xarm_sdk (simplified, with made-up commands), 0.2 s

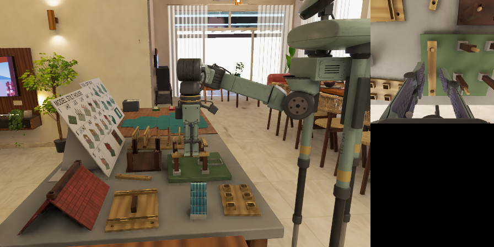R 670 193 102, 1 0 -100, 0 -100 0, 30. Base. Camera 742 996 384, -7 -97 -24, -100 7 -2
arm.set_servo_cartesian([670.3, 193.3, 101.9, 180.0, -0.3, 0.1])
arm.set_gripper_position(214)
base.move(0.0, 0.0, 0.0)

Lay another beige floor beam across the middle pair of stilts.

arm.set_servo_cartesian([679.7, 192.8, 115.8, 180.0, -0.3, -0.6])
base.move(-0.2, 0.1, 0.0)
